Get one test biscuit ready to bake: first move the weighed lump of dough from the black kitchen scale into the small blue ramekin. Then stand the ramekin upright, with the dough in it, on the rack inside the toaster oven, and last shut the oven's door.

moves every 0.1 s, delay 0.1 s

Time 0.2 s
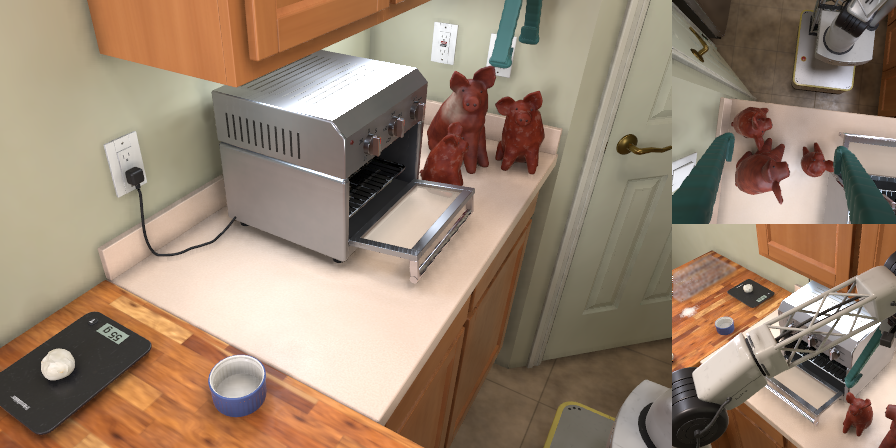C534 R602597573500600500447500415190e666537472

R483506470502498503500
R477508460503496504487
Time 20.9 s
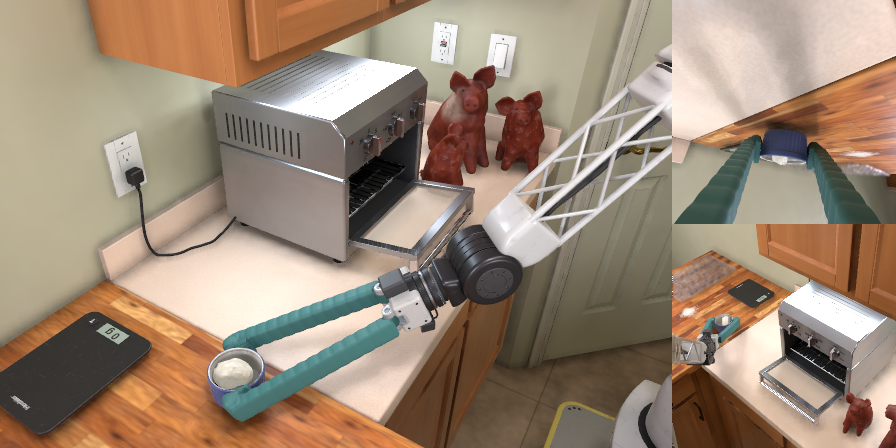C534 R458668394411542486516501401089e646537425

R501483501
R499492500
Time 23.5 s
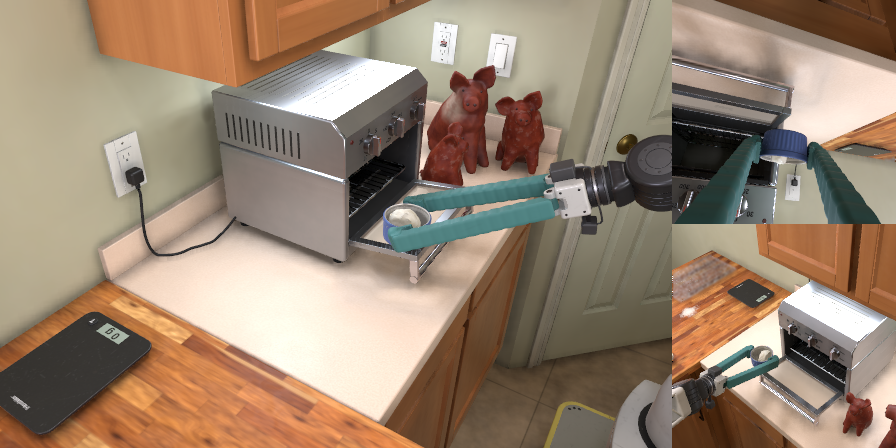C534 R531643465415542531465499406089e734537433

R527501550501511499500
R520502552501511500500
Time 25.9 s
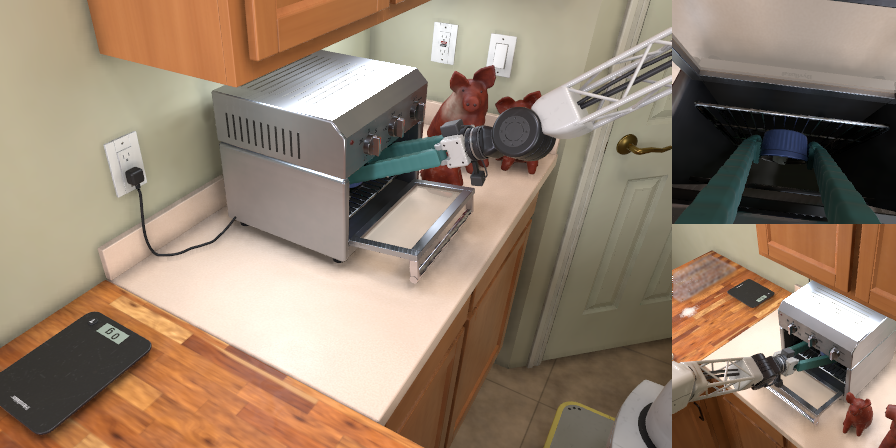C534 R501648528423542548447500415089e681532436

R501504500
R501503500
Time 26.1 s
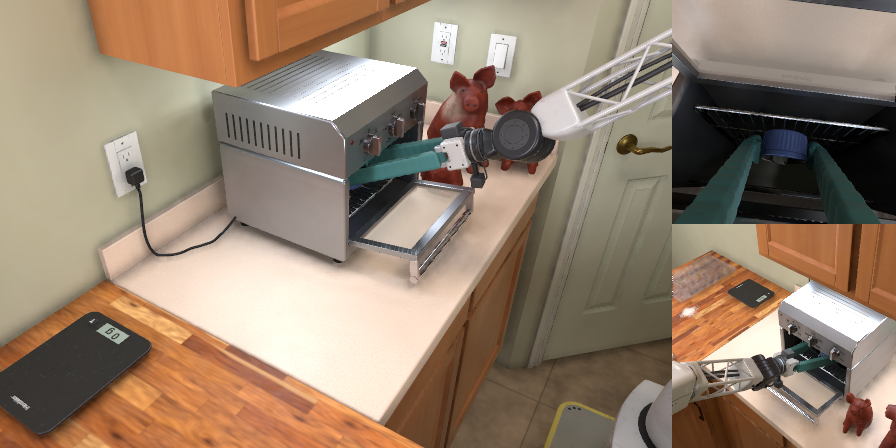C534 R501649528423542549447500415089e680532437

R500499500
hold
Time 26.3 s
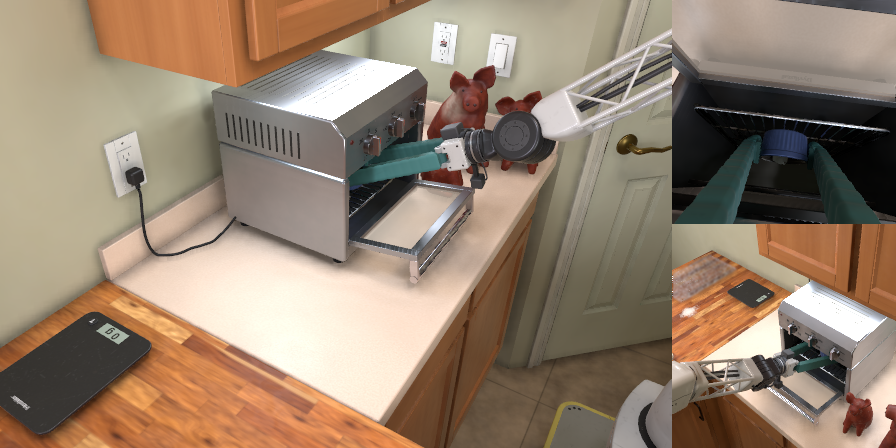C534 R501649528423542549447501415089e680532437

hold
hold
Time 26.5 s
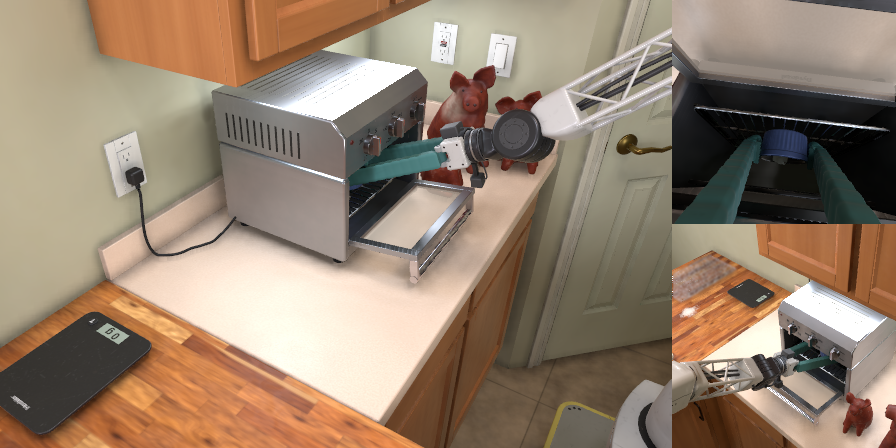C534 R501649528423542548447500415089e680532437

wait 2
R500500500500500500527
hold
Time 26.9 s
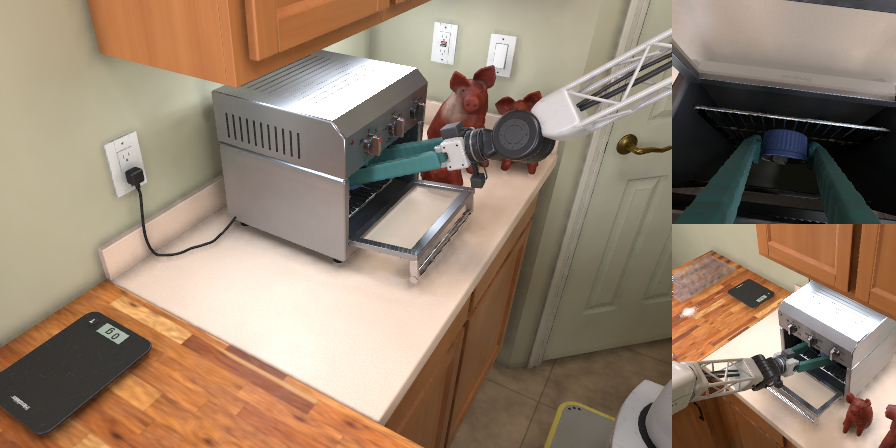C534 R501649528423542548447500415089e680532437

hold
hold
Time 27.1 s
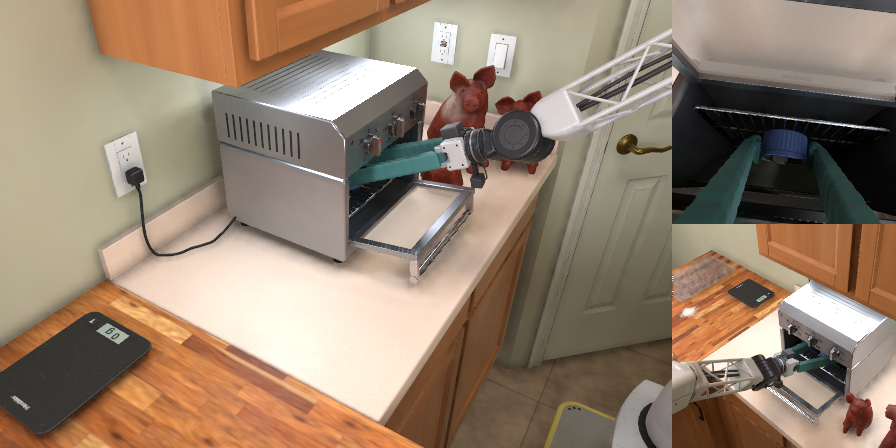C534 R501649528423542549447500415090e680532437

hold
hold
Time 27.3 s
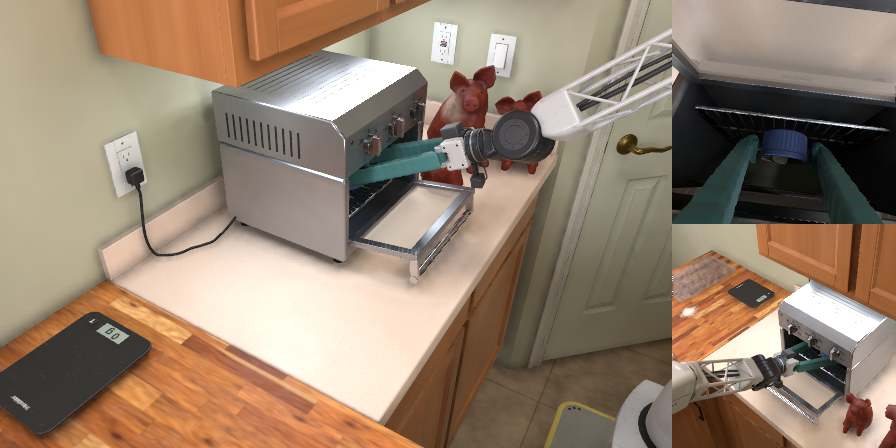C534 R501649528423542548447500415106e680532437

hold
hold
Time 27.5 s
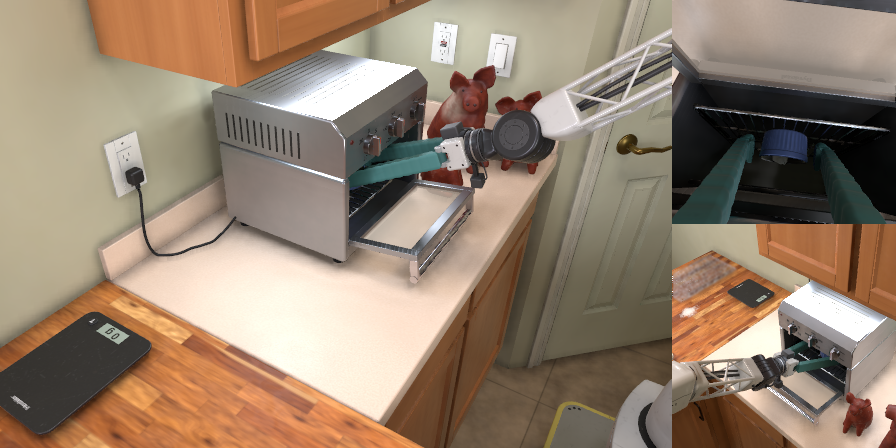C534 R501649528423542548447500415116e680532437

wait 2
R511499494500501500500
R522497486
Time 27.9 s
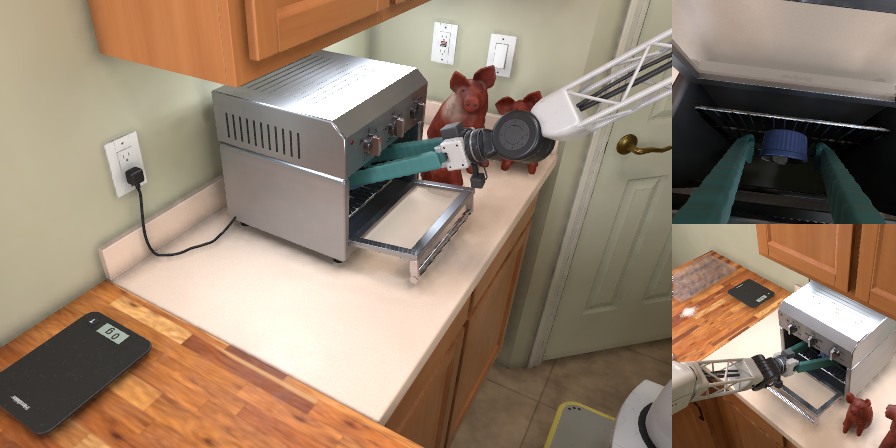C534 R502650527423542549446500416116e680532437

R534494478500502499500
R541497474
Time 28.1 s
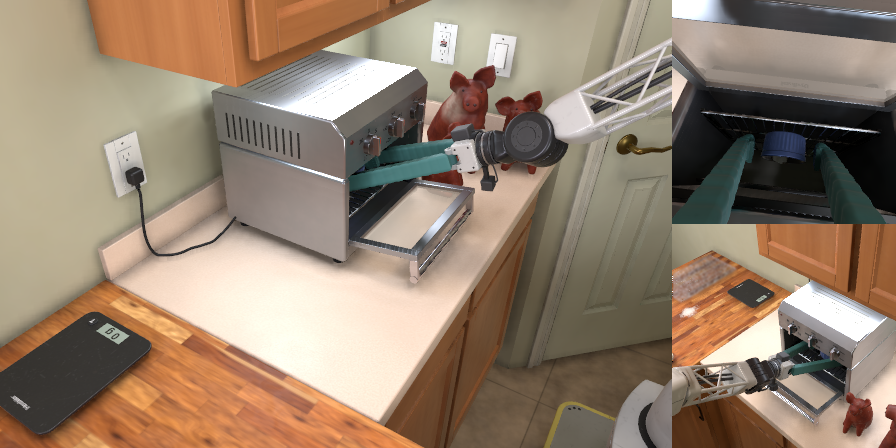C534 R508648524424542550446500416116e685531435

R546495470499502499500
R546495471499503498500
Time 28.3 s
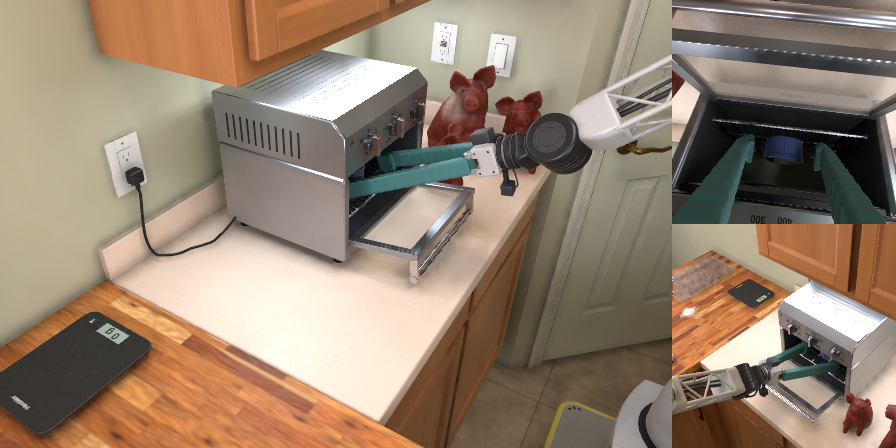C534 R517647518425542551444501417116e695531431

R543495470498503498500
R539496471498504498500
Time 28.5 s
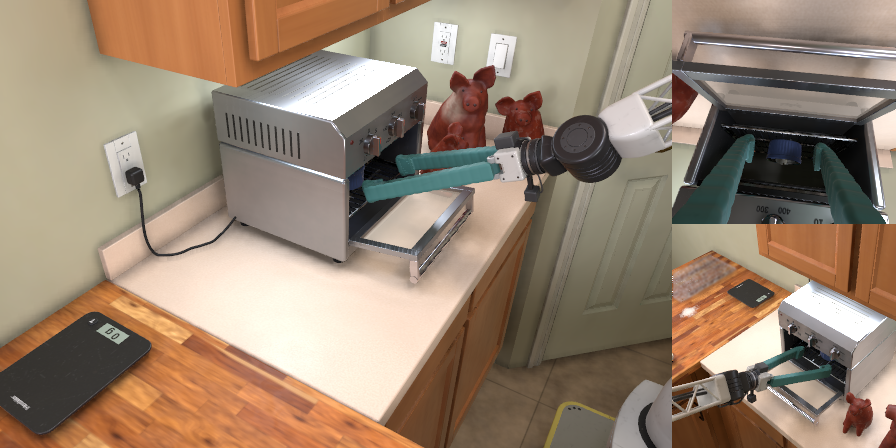C534 R527646511426542553442501418116e707532428

R527496471497504497500
R513499470497503497500
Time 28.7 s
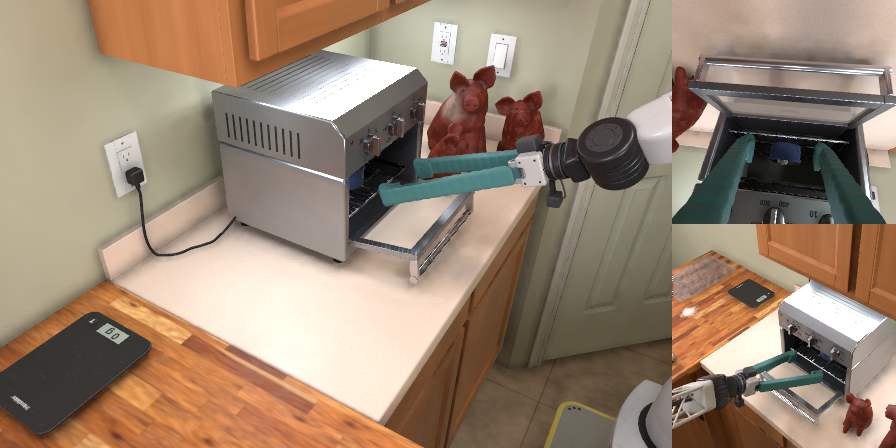C534 R535645505428543555439500420116e718534427

R505500469497503497500
R500499470496504497500
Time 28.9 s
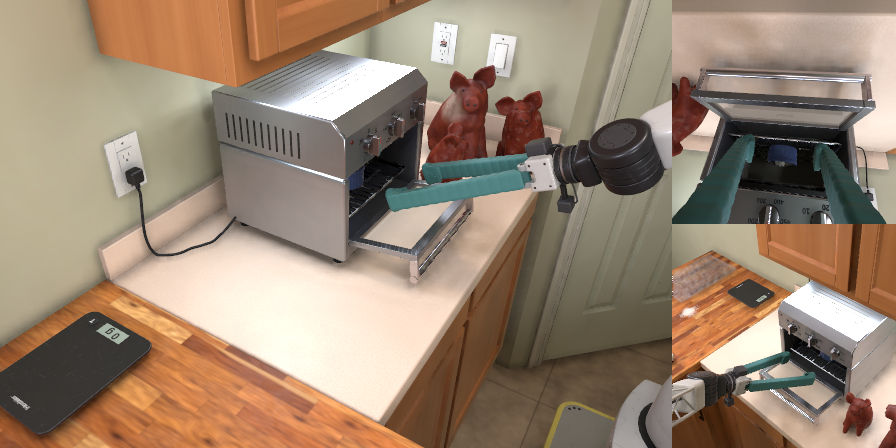C534 R537644499430545556437500422116e722534429

R492499471496505496500
R485501472496506496500
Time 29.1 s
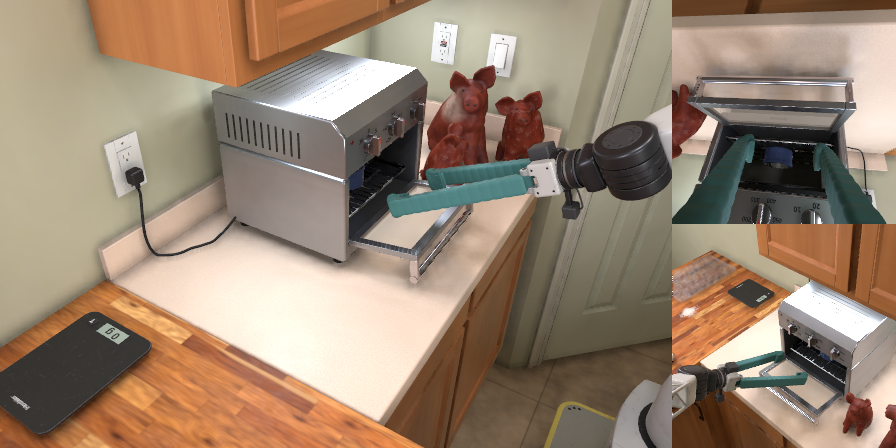C534 R537644491435549558434500425116e720534434

R482501472495506496500
R480500470495508497500
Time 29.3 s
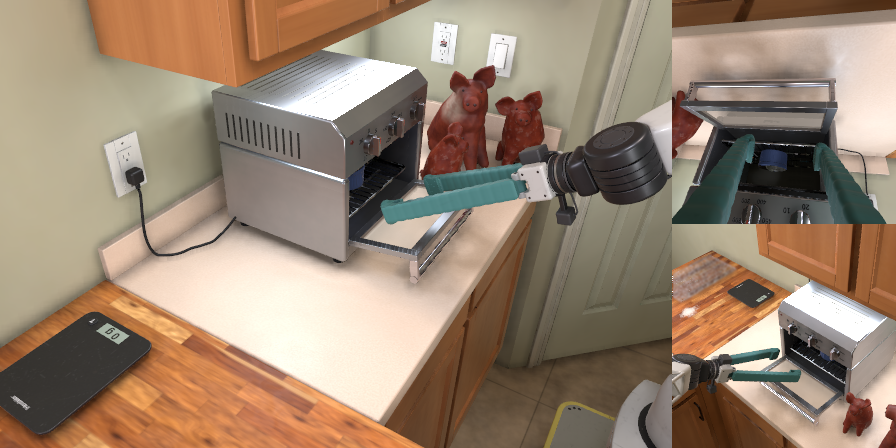C534 R534644485439552560430500429116e713533435

R477501468496510497500
R474503467497512497500
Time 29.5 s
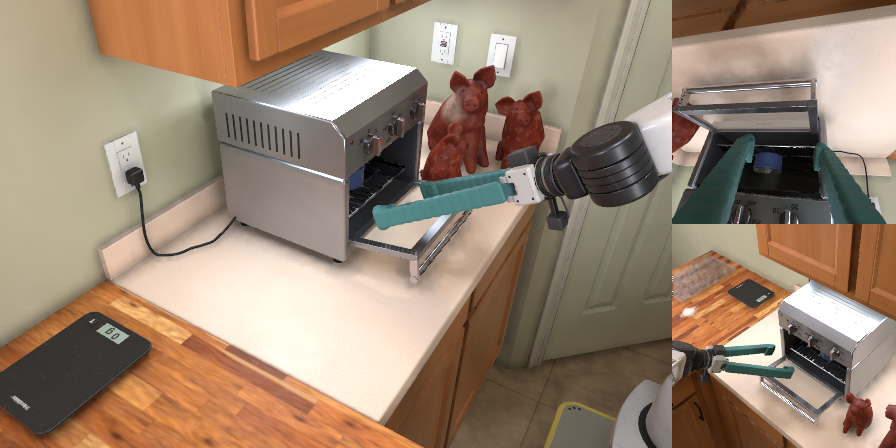C534 R529644478445555563424499434116e702532435

R473503468499513498500
R471503469500513499500
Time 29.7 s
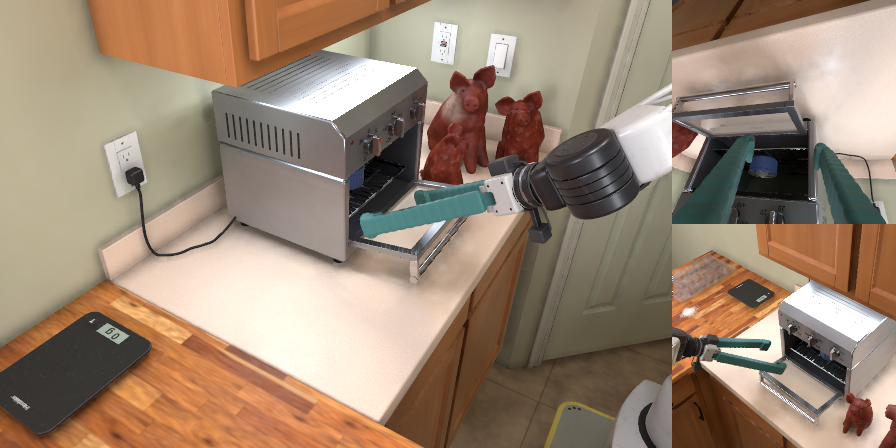C534 R525645473451557566420500440116e694531433

R471503469501513500500
R470504469502513502500
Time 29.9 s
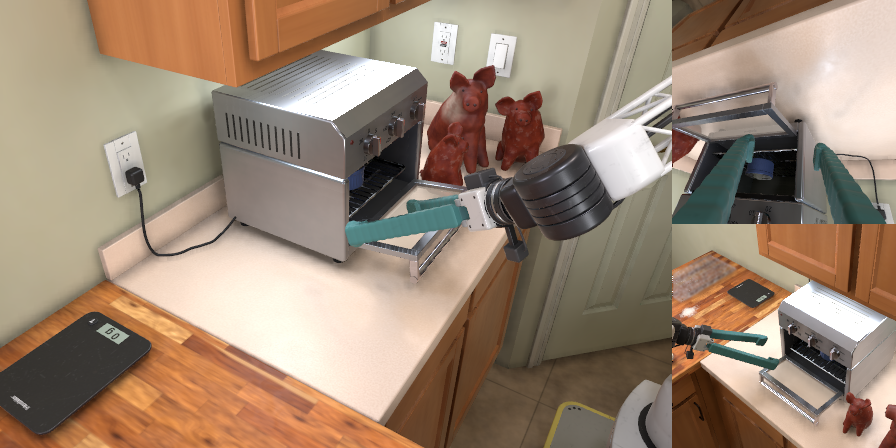C534 R518646464460557572413501451116e672533426

R469506470504512504500
R474515475506510504500
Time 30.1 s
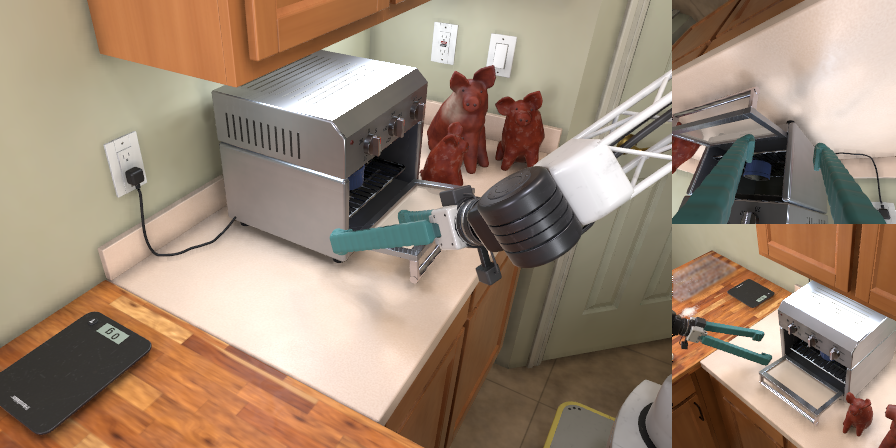C534 R514646459464556575410500457116e664534423

R480526481508509503500
R485535487510508503500
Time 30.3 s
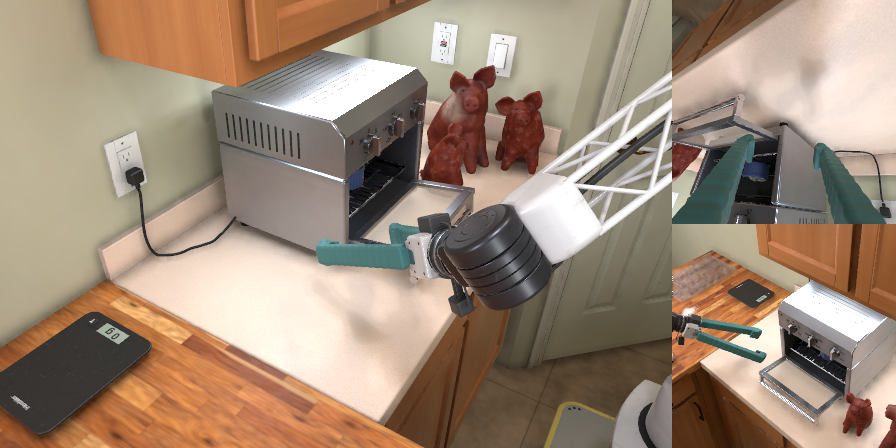C534 R509650454469552580407500464116e651537416

R492544494511506503500
R498544499511503503500
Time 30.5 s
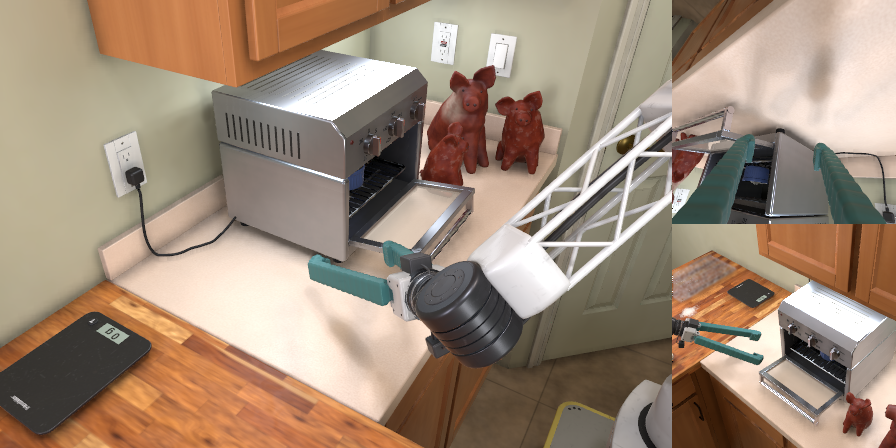C534 R506658451473545585405500470116e637541409

R500535501508501503500
R500522500505500502500
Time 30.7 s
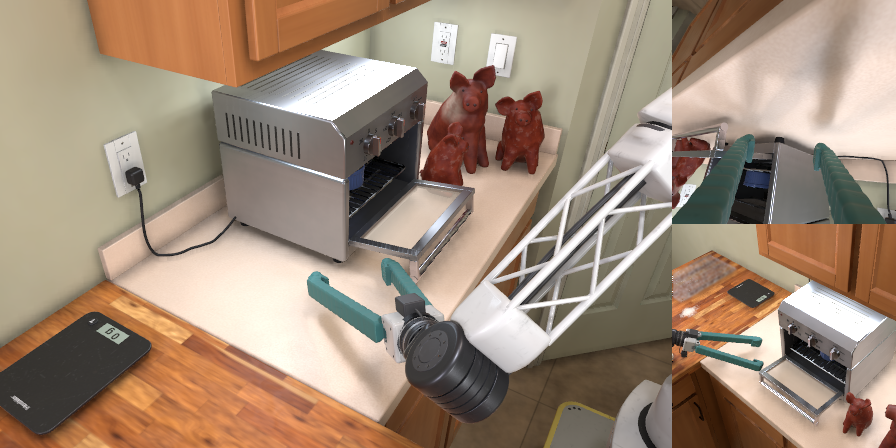C534 R506669451473536589404500471116e623548400

R501510500
R500503500
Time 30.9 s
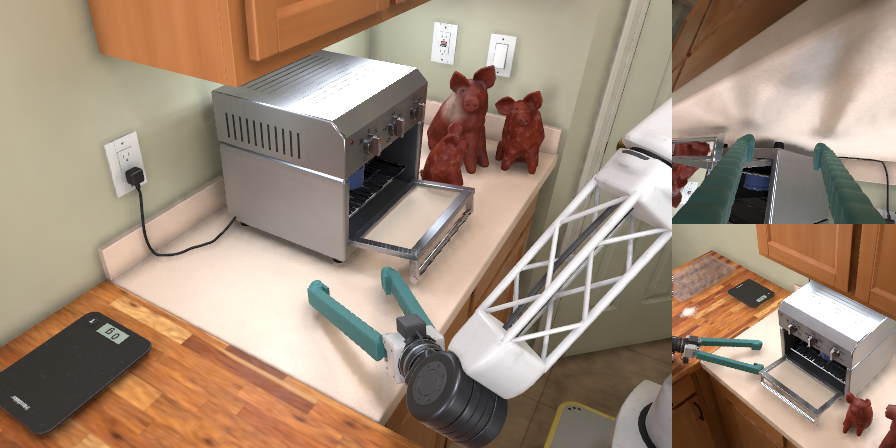C534 R506672451473534590404500471116e621549399

hold
hold
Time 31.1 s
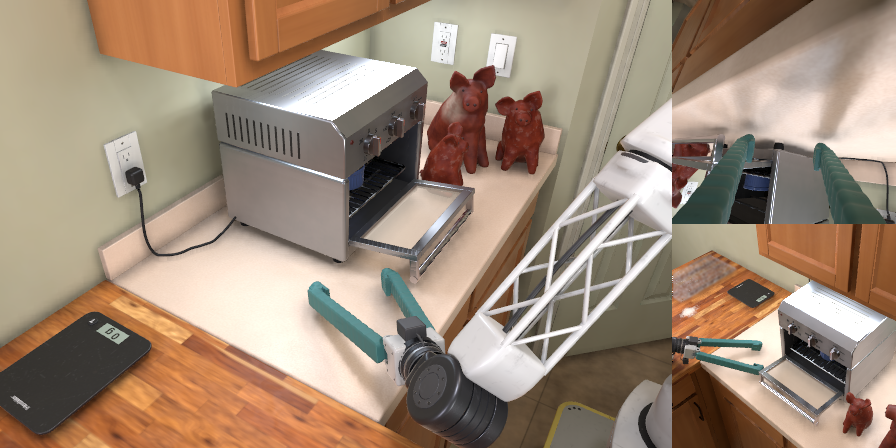C534 R506672451473534590404500471116e620550398

R502500511
R503501522
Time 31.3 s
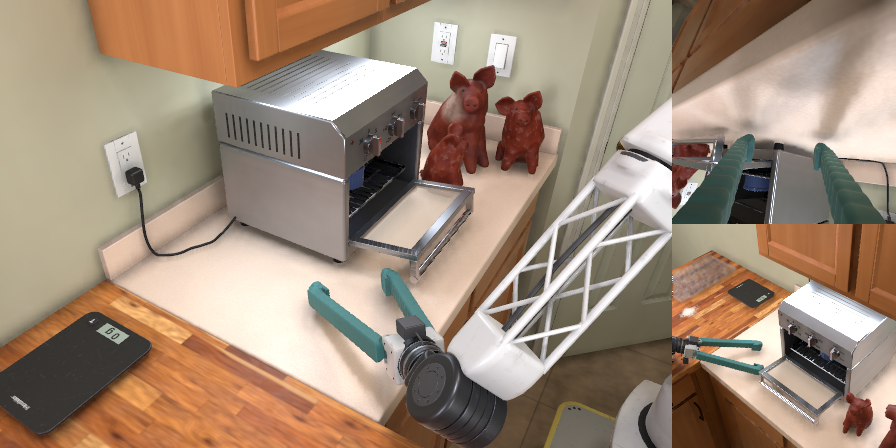C534 R506672452473534590404500471116e620550398

R505501529
R505499528
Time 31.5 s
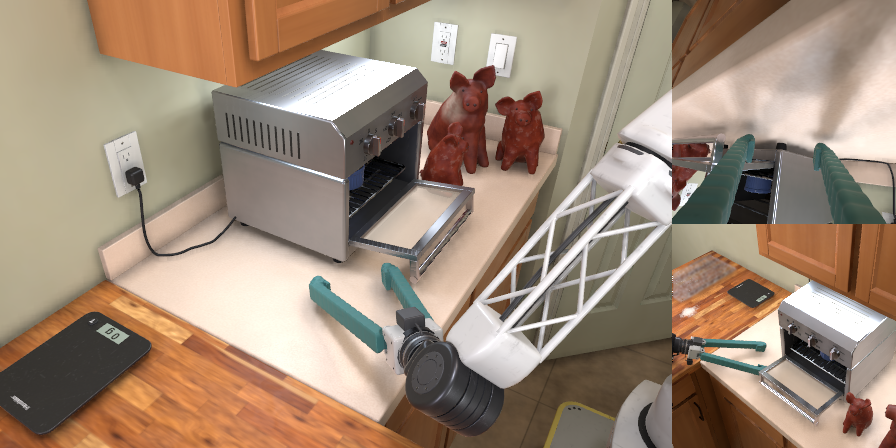C534 R507672459473534590404500471116e621548402

R504495526
R503490521
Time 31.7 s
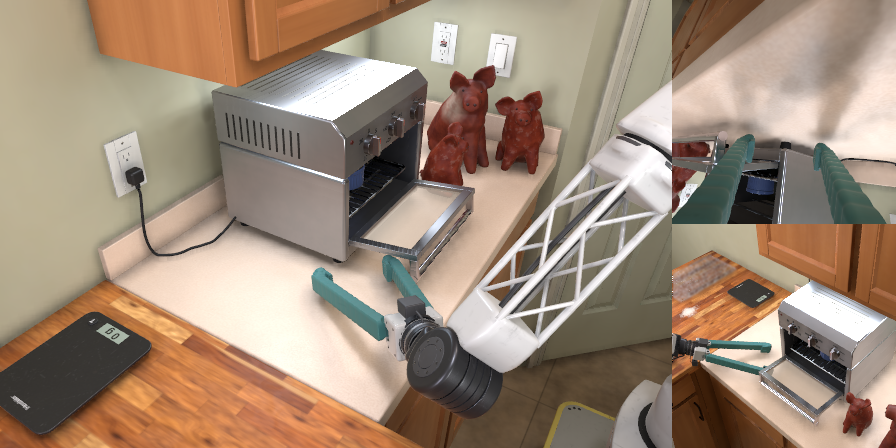C534 R507672464473534590404500471116e622548404

R501481513
R499473505
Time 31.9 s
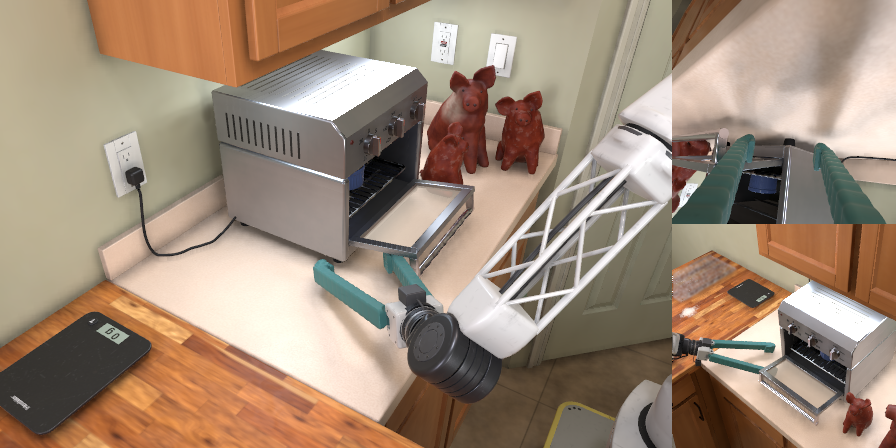C534 R508670467473534590404500472115e624546406

R496468504
R493467505
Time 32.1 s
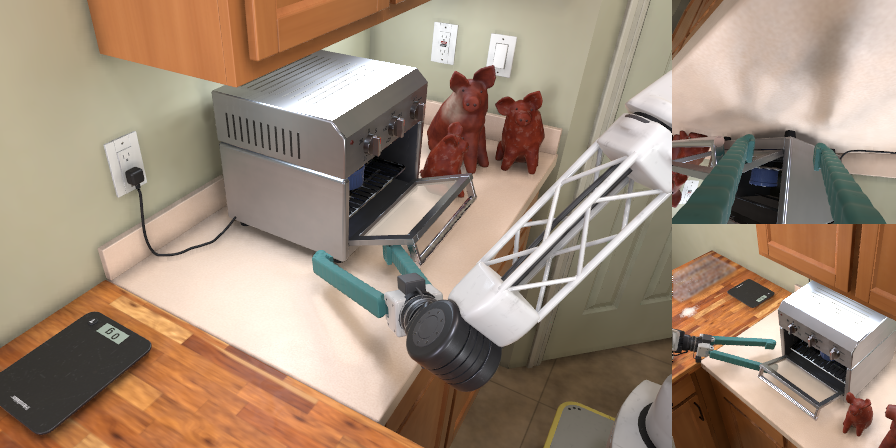C534 R507664468473535590404499472116e627545408

R489469507
R487472508
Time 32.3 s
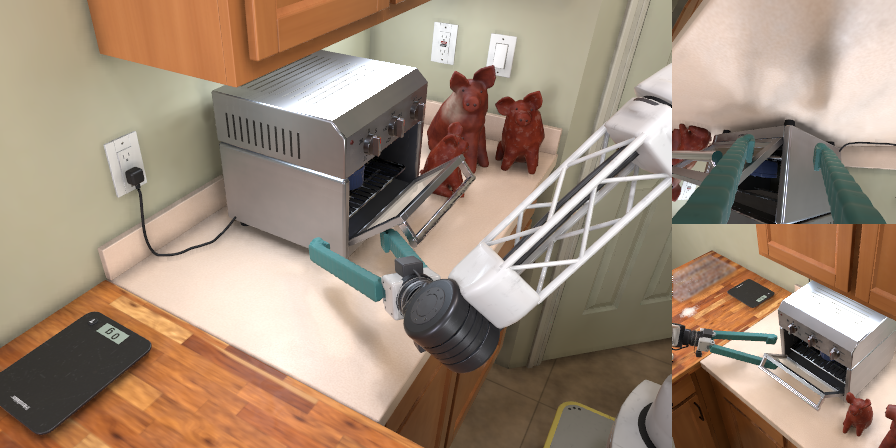C534 R505658470473535590404499472116e630544410

R485478509
R485484508
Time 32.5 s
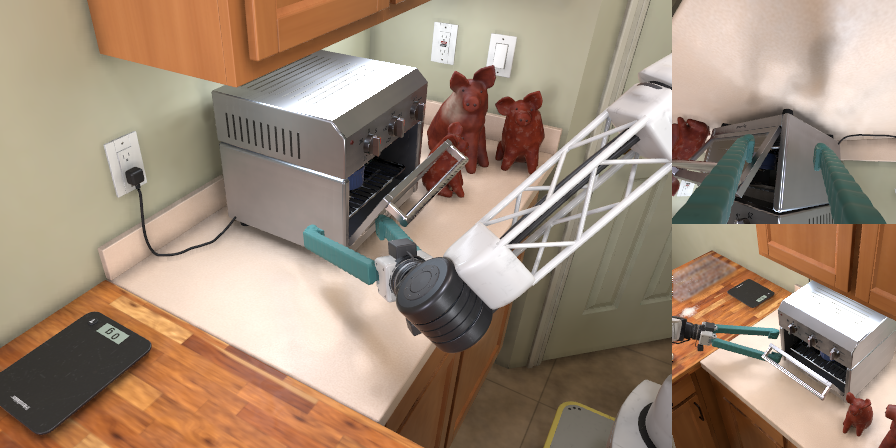C534 R503652472473536589404499472117e632543412

R487488507
R488492506
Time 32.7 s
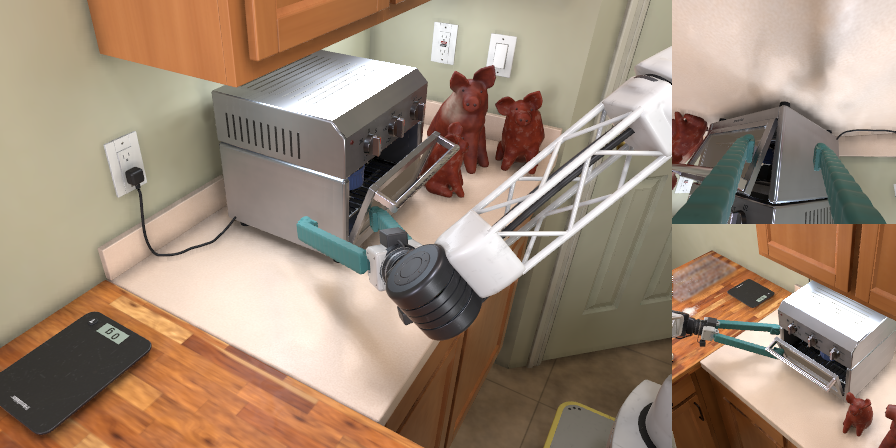C534 R500649474473535590404499472117e631543413

R489494507
R489496506
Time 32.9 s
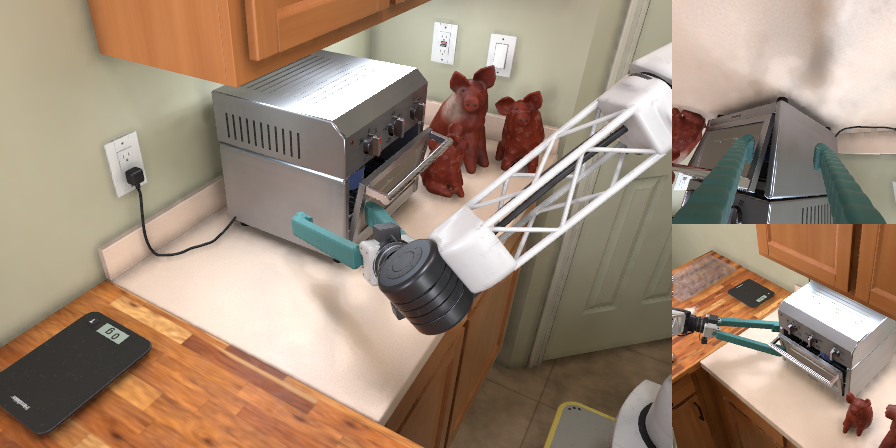C534 R497648475473535590404500472116e630543413

R493498503
hold
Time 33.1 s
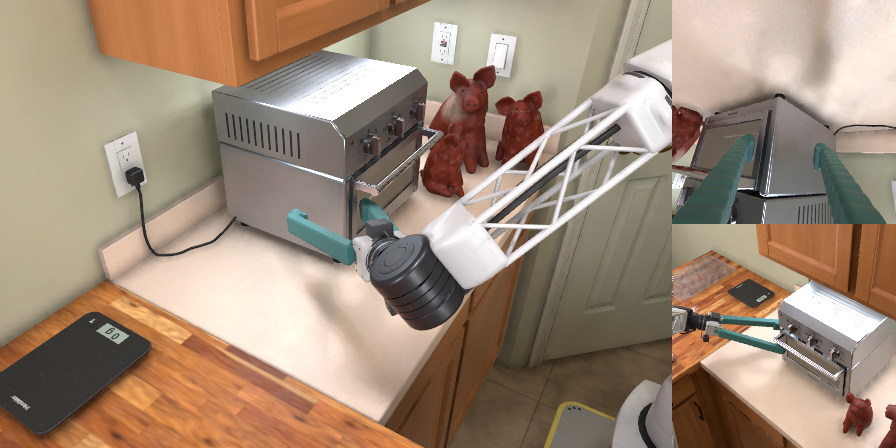C534 R495647476473535590404500472116e629544414

hold
R501500501
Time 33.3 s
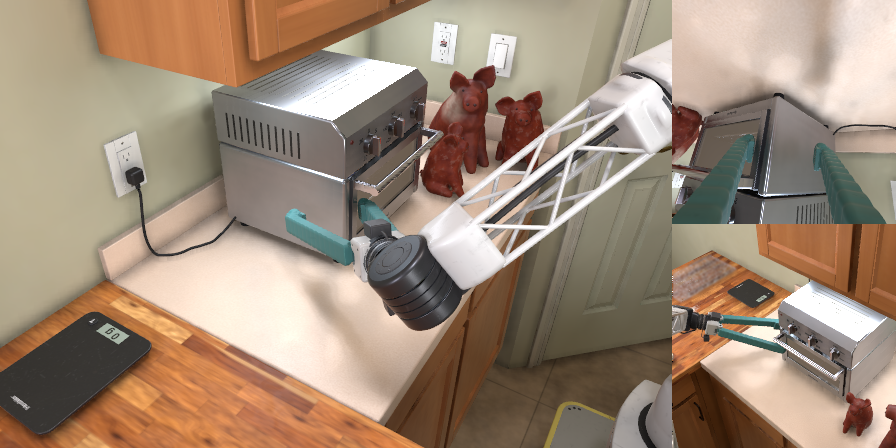C534 R495647476473535590404500471116e628544413

hold
hold
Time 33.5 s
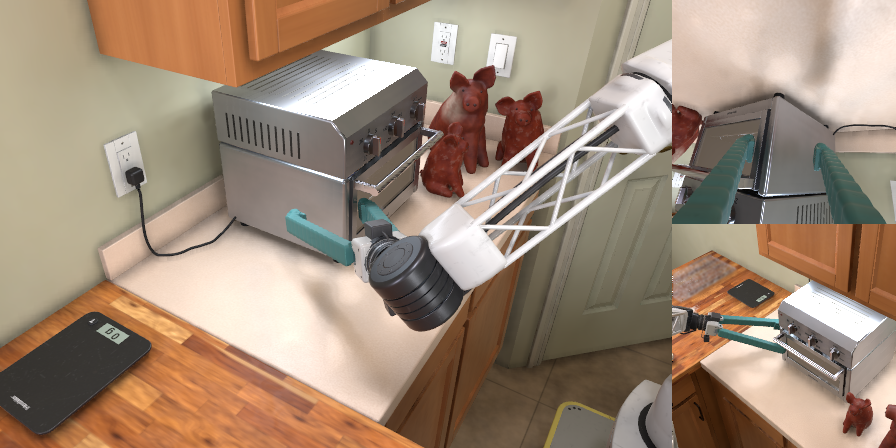C534 R495647476473535590404500471116e628544413

R503499491
R507498480
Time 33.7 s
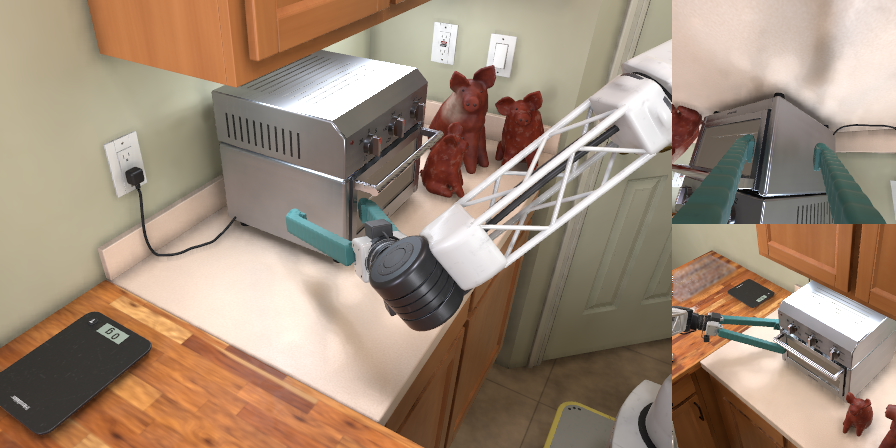C534 R495647475473535590404500471116e629544413

R511496468
R513496462
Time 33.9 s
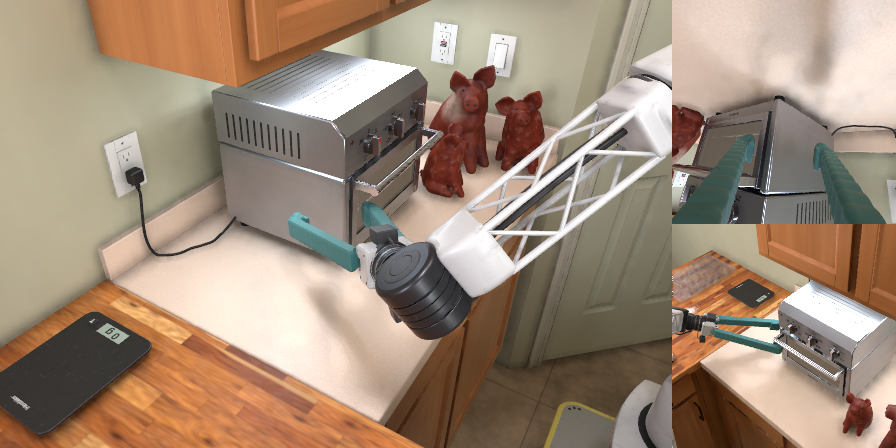C534 R498646469473534590404500471116e630543411

R515495457
R515495456
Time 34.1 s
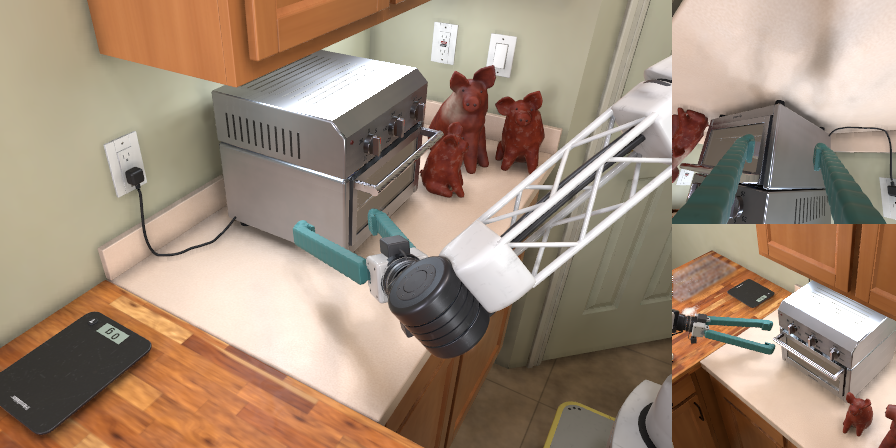C534 R501645459472534590404500470116e632543408

R515496457
R514497462
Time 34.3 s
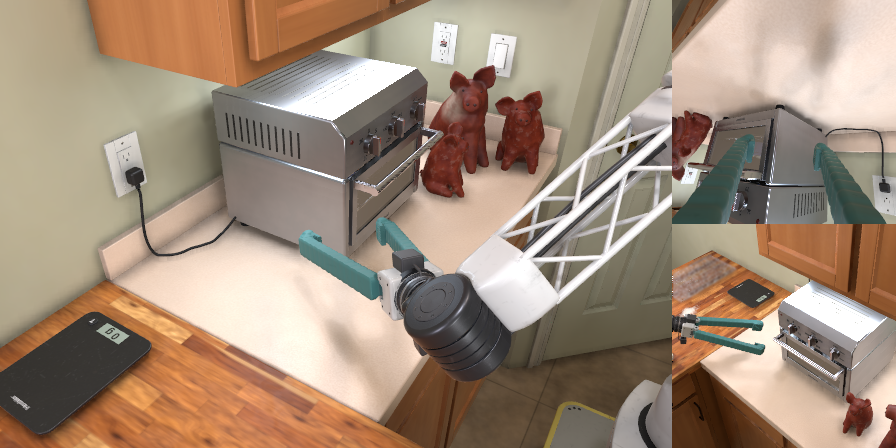C534 R504644450472534590404500470116e634543404

R511497471
R507498481
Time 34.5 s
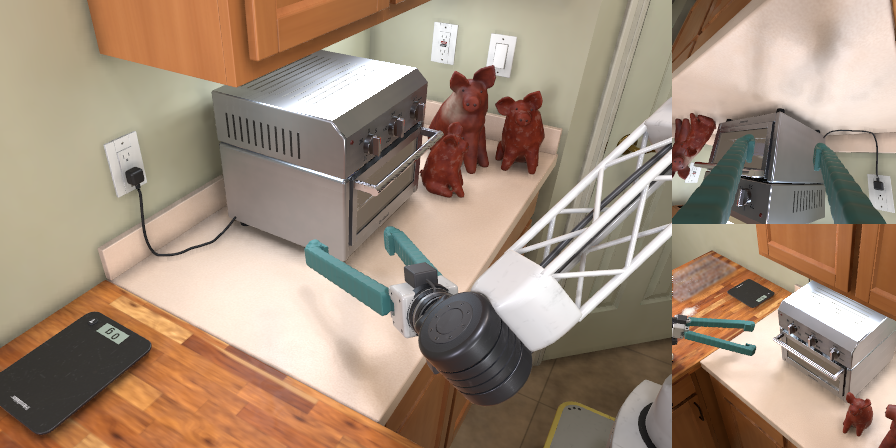C534 R506643444472534590404500470116e634543403

R503499491
R501500497
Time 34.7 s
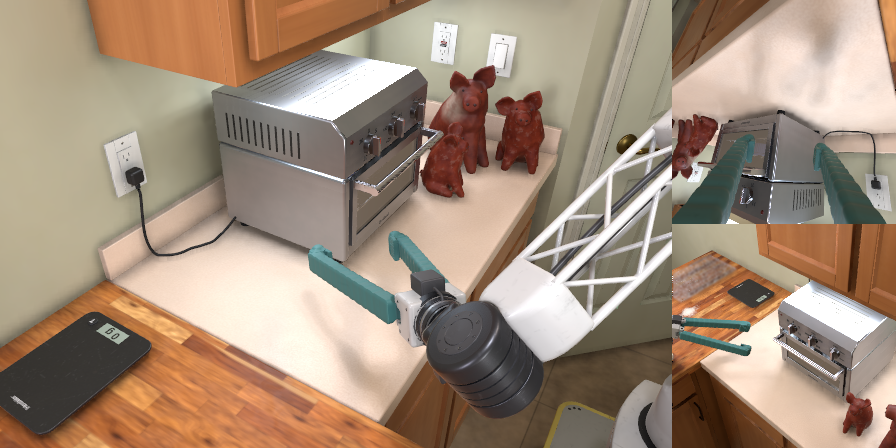C534 R507643441472534590404500471116e634543401

hold
hold
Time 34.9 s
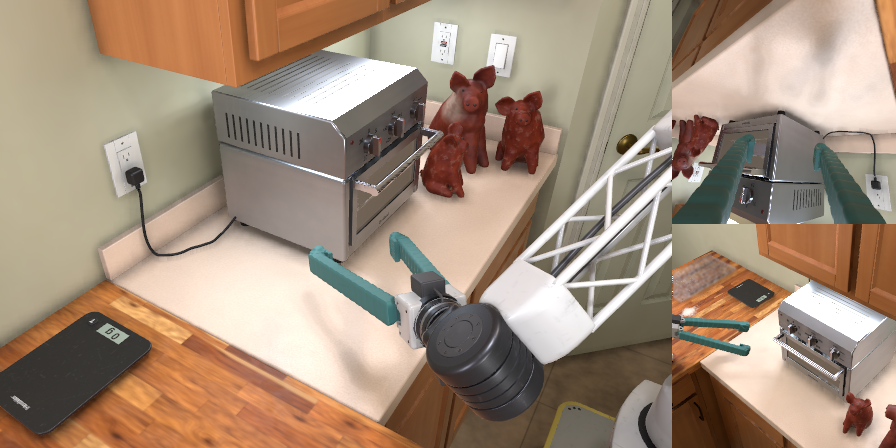C534 R508643441473534590404500471116e634544401

hold
hold
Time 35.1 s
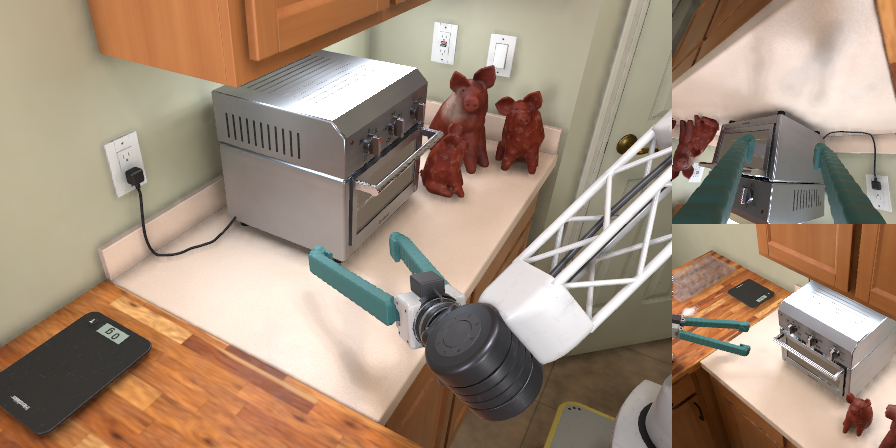C534 R508643441473534590404500471116e634544401

hold
hold
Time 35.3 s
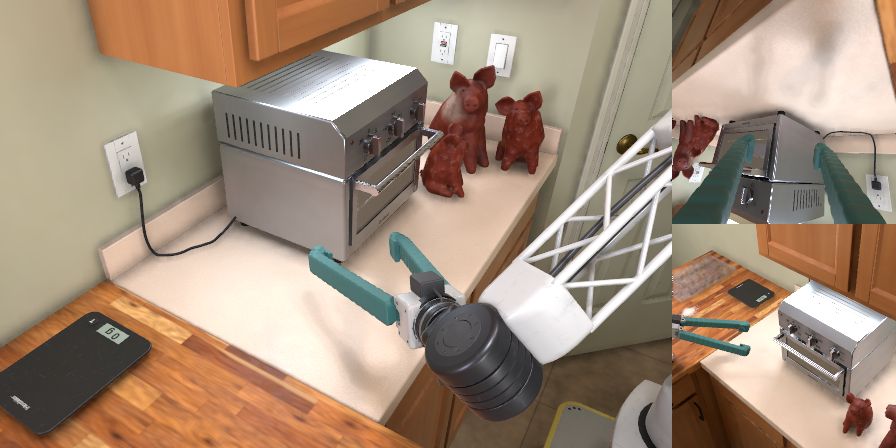C534 R508643441473534590404500471116e634544401

hold
hold
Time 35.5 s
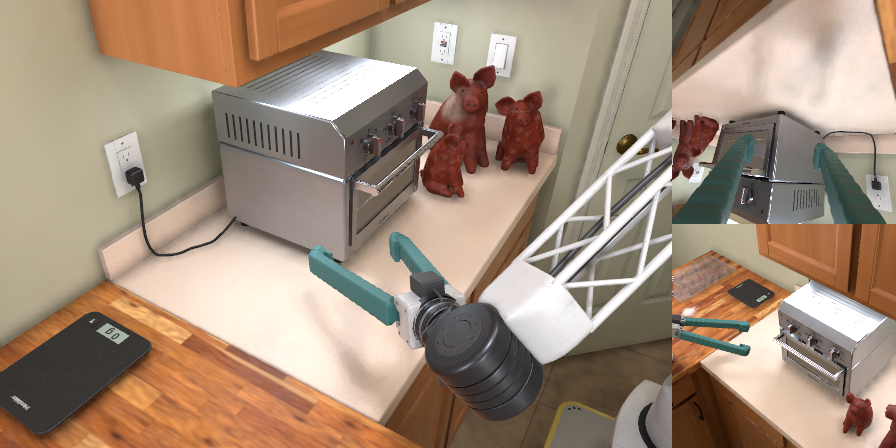C534 R508643441473534590404500471116e634544401

hold
hold
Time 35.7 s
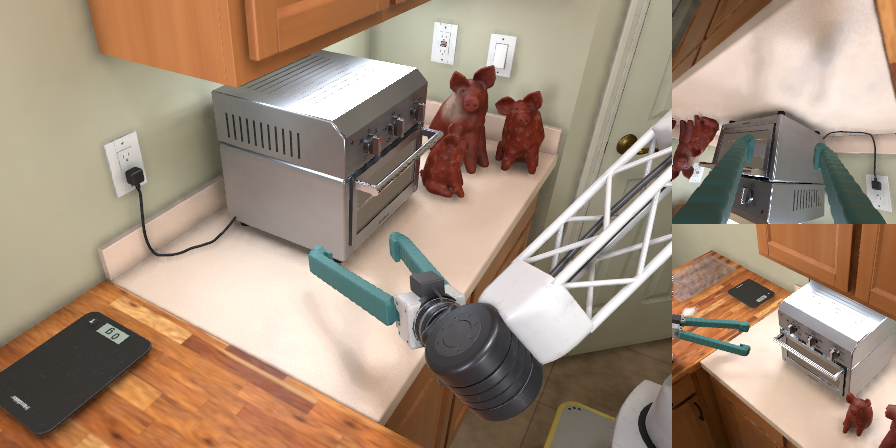C534 R508643441473534590404500471116e634544401

done
